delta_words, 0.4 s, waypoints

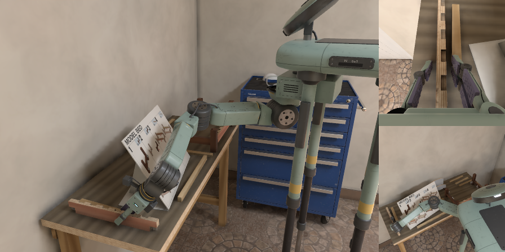R -232 627 809, -62 75 24, 35 -1 94, 42. Base. Camera 660, -1 36 93, 100 2 0

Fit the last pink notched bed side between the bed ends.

R right 0 ccw 1 close 40 B500500500
